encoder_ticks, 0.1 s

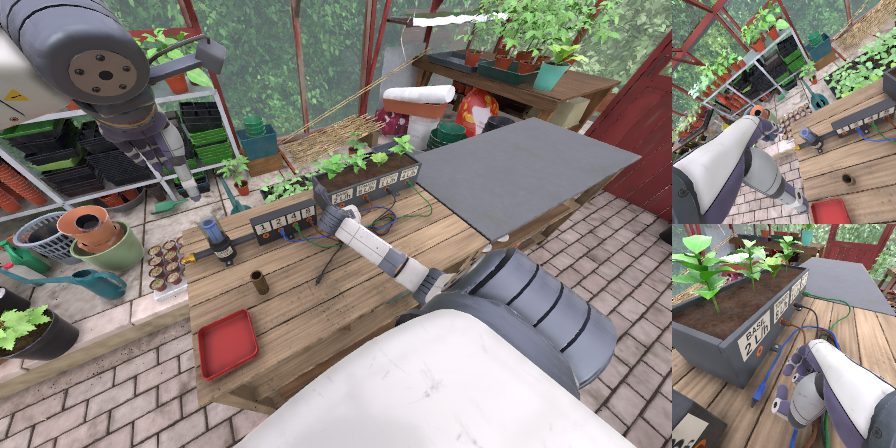R joints 10 30 -11 100 -14 -89 118, 549 -434 847, 52 -6 -85, -12 -99 0, 6, tips 18 32 106, 18 62 108, 6 43 74, -10 40 66, -22 39 59. L joints 111 12 -83 97 -105 96 -97, 518 -52 1229, 0 0 -100, -100 0 0, 96, tips 15 12 123, 21 -106 124, 4 -106 125, -13 -107 122, -28 -104 102. Torso joints 742. Base. Camera 111 -51 1452, 52 -43 -74, -63 -77 0
2158,2384,1919,3186,1886,1033,3388,6,18,32,106,18,62,108,6,43,74,-10,40,66,-22,39,59,3316,2187,1108,3149,856,3135,942,96,15,12,123,21,-106,124,4,-106,125,-13,-107,122,-28,-104,102,742,0,0,2048

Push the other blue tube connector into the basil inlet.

2152,2400,1935,3158,1902,1082,3379,6,17,31,107,17,62,108,6,43,75,-10,40,66,-21,39,59,3316,2187,1108,3149,856,3135,942,96,15,12,123,21,-106,124,4,-106,125,-13,-107,122,-28,-104,102,742,0,0,2048
